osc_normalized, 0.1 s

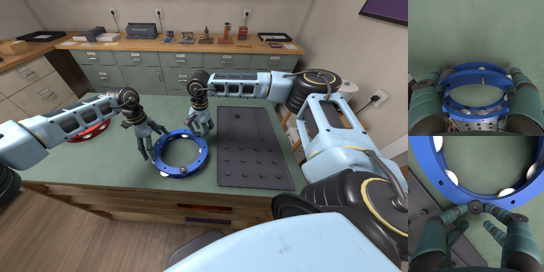R 498 -204 56, 1 0 -100, 84 54 1, 27, tips 18 -21 131, 19 22 131, -19 22 131, -19 -21 131. L 517 -13 47, -13 -17 -98, 79 -61 0, 112, tips 19 66 131, 19 -66 131, -19 -66 131, -19 66 131. Base. Head -26 49. Camera 120 -35 498, 59 -29 -76, -44 -90 0

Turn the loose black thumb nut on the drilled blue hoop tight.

[0.000, 0.000, 0.000, 0.006, 0.012, -0.028, 0.66, 0.000, 0.000, 0.000, 0.000, 0.000, 0.000, 0.000, 0.000, 0.000, 0.000, 0.000, 0.000, 0.000, 0.000, 0.000, 0.000, 0.000, 0.000, -1.00, 0.000, 0.000, 0.000, 0.000, 0.000, 0.000, 0.000, 0.000, 0.000, 0.000, 0.000, 0.000, 0.000, 0.000, 0.000, 0.000, 0.000]
